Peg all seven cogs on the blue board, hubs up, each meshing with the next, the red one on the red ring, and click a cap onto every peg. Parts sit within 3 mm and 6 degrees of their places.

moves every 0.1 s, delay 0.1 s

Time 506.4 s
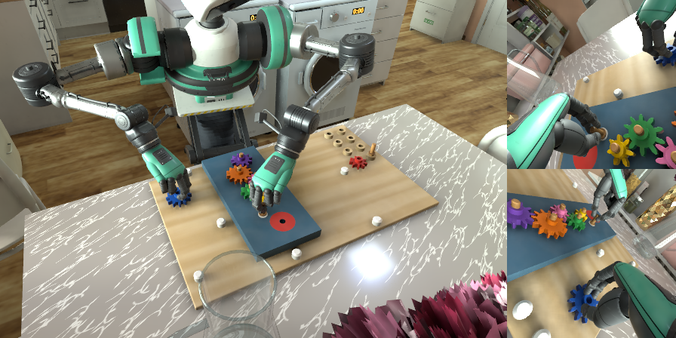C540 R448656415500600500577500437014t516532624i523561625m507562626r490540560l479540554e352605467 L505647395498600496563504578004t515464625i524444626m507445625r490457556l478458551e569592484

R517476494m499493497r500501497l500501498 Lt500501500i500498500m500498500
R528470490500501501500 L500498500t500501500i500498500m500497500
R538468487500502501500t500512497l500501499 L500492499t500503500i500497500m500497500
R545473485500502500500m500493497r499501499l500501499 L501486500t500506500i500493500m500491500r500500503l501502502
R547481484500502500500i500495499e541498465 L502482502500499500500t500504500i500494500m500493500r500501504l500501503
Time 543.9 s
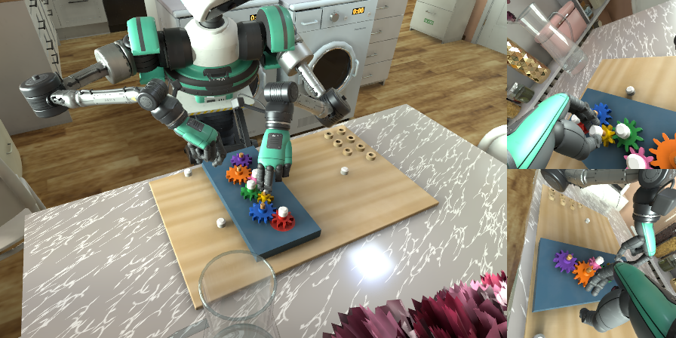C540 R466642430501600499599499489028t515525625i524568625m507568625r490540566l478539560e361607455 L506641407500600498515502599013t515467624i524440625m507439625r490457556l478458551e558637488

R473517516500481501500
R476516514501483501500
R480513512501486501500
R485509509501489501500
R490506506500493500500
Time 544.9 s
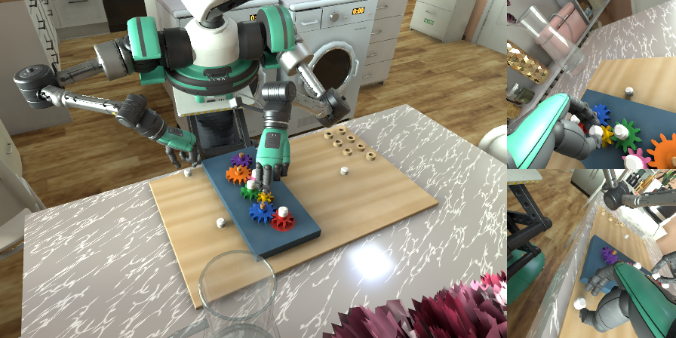C540 R450652440500600499596500528028t515525625i524568625m507568625r490540566l478539560e352607466 L506641407500600498515502599013t515468624i524440625m506439625r490457556l478458551e558637488

R500502500
R500507500 L500502500500500499500
R500511501 L500504500
R500513501 L500505500500500499500
R500511500 L500506501
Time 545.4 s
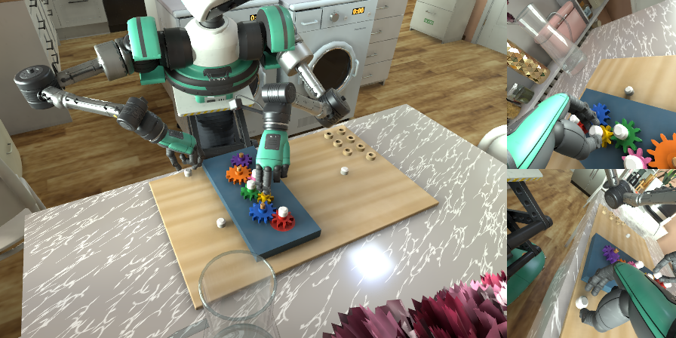C540 R450655440500600499596501528028t515525625i524568625m507568625r490540566l478539560e352607466 L505642407501600498515502599013t515468624i524440625m506439625r490457556l478458551e558637488

R500508500 L500507501
R500505500t500506500i500495500m500496500 L500509500
R500503500 L500510500
R500502500t500506500i500495500m500495500 L500512501t503476491i498513495m499513494
Rt500506500i500494500m500495500 L500514501t504473489i497514495m499514494
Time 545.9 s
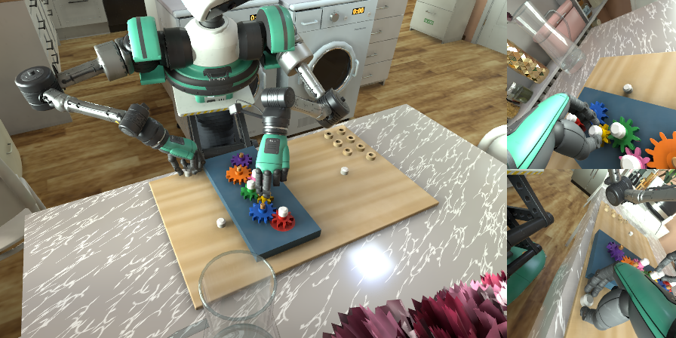C540 R450659440500600499596500528021t515530625i524565626m507565625r490540566l478539560e353608466 L505645407501600497515503599013t515468624i524440625m506439625r490457556l478458551e558638489

Rt500501500m499500500 L501515500t504470487i497515494m500515493
Rt501506498i500497499m499498499 Lt504468486m500516493
Rt502519493i499493497m499492497r500501498l501500498 L501511500i497516494
Rt503526490i498489496m500488496r500500497 L501504500
Rr500500497l501500497 L501499500
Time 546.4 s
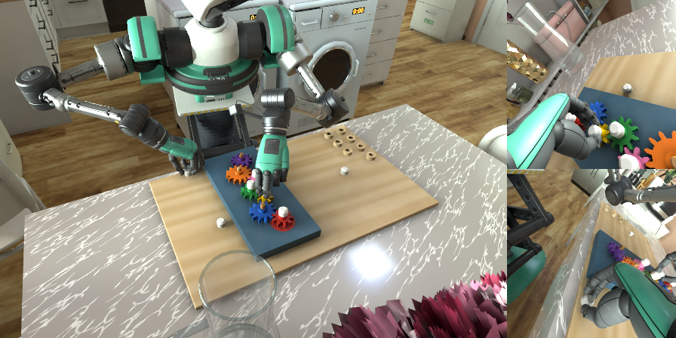C540 R450659440500600499596500528015t515533624i524562625m506563625r490540565l479539559e353608466 L505645407501600496515504599012t516467624i524441625m506439625r490457556l478458551e558639489

Rt503525491i497487496m500488495r500500497 L501497500
Rt503527489i497485495m499487494r500500497l501500498 L500495500
Rt504530487i497484494m499485493r500500497l500500498 Lt502474490i498513495m500513494
Rt504532485i497483493m499484492r500500497l500500498 Lt501477491i499512495m500512494
Rl500500498
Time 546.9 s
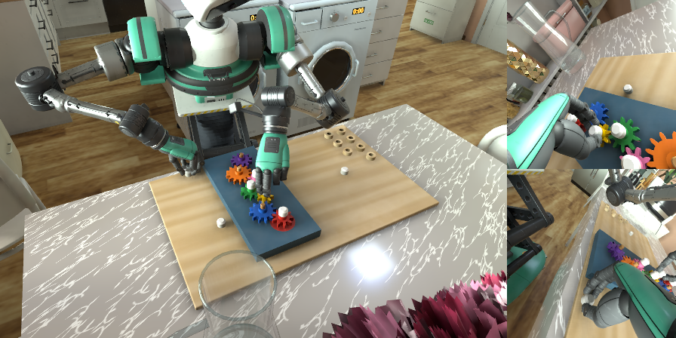C540 R450659440500600499596500528013t515534624i524561626m506562625r490540561l479539555e352608466 L505644407501600498515502599013t516467624i523440625m506439625r490457556l478458551e558638488

Rr500501498l500501498 Li498511496
hold
Lt501481493i498509497m500510496
R501495500r499501498l500501498 L500502500t500493498i499504499m500504499
R502489500500501500500 L500504500t500501500i501500500m500499500
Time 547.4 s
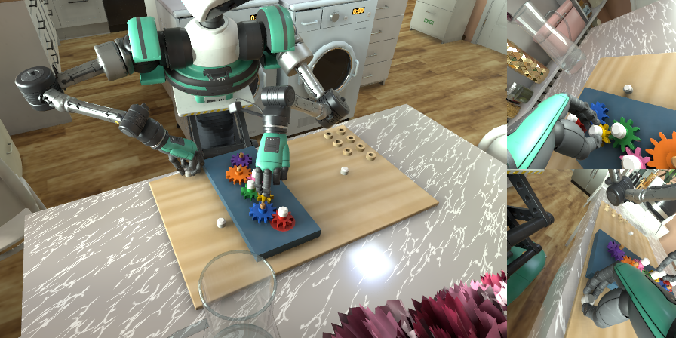C540 R450659440500600499596500528012t515534624i524561625m505562625r491541558l479540553e353608466 L505644407501600498515502599013t516467624i525440625m506439625r490457556l478458551e558638488

R509478498500504500500e503494494 Lt500501500i500499500
R516470496500508500500r500502499 L500501501t500501500i500498500m500498500
R525467494500512499500 Lt500501500i500498500m500498500
R533471492500515499500 L500499500t500504500i500495500m500495500r500500501l500500501
R538480490500517499500 L500495500t500505500i499494500m500495500r500500503l500501504
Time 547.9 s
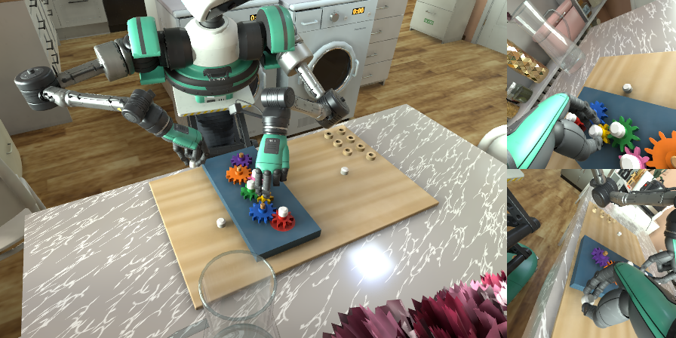C540 R456647438500600499598500518012t515534624i524561625m505562625r490543556l478541551e355606462 L505645407501600498515502599018t515470624i525438625m506436626r490457556l478458551e558638489

R540489490500519499500 L501490500m500497500r500501504l500501503
R540496490499520498500t503531486 L504486502r500502506l501502505
R540499491499519498500e529500477 L509485506r500501504l500500503
R536500492499517499500 L520489512500501500500r500499503l500500503
R531500493499515499500 L531495518r500500502l500500502
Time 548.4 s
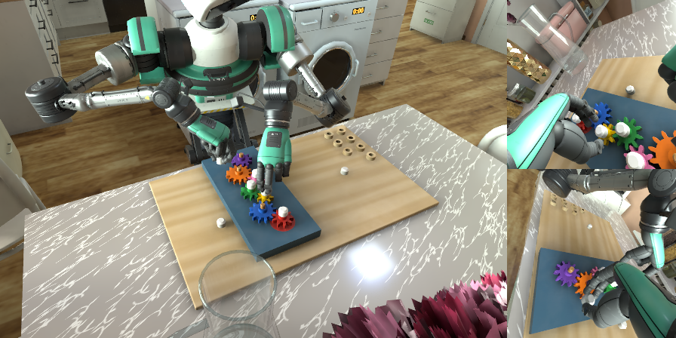C540 R477642433502600499599498484012t514534624i524561625m505562625r490543556l478541551e370608449 L507640408501600498515502599028t515475624i524432625m506432626r490459562l478460556e559637488

R523501495499511499500 L540499523501502500500r500500502
R514501497499507499500 L544500526501502500500
R506500498 L545502527501502500500r500501501l501500501e530498540
L545505527501502500500r500501501e529496543
L545509527501502500500r500501501l500501501
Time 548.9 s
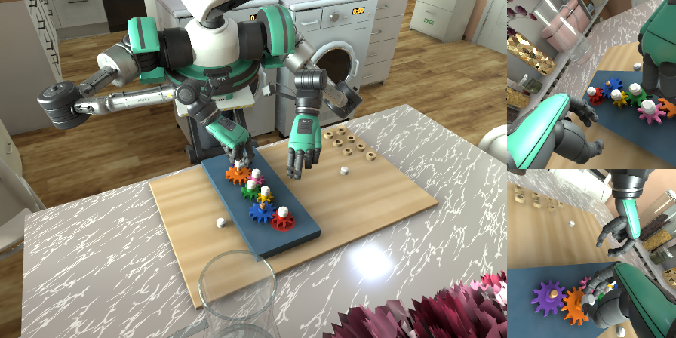C540 R488642430503600498594496467012t514534624i524561625m505562625r490543556l478541551e379608443 L527639420501600498518502598028t515475624i524432625m506432626r490459565l478460559e572637504

L545513527501502500500l500501501
L545516527501502500500
L544519527502502500500
Ri496483493 L543518526502502500500
L539515523
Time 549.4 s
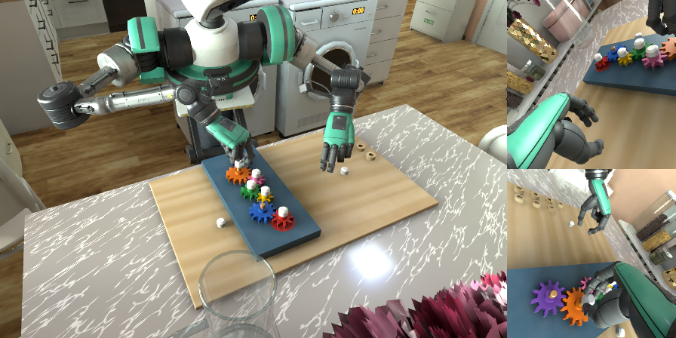C540 R488642430503600497594496468012t514534624i524561625m505562625r490543556l478541551e379608443 L551646434500600499522501598028t515475624i524432625m506432626r490460566l478461560e584633530

L530510517500501500500
L519506512
R500500500 L509503506
L503501502501500500500
hold
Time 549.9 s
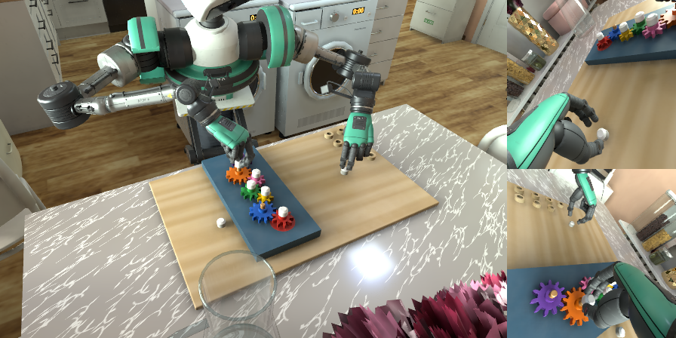C540 R488642430503600497594496468013t514534624i522561625m505562625r490543556l478541551e379608443 L564651442500600500523500597028t515475624i524432625m506432626r490460566l478461560e587627544

hold
R500501501 L499506500
R501503501501500500500 L499511500
R501505501t503530486 L500513501
R500506500 L500511500
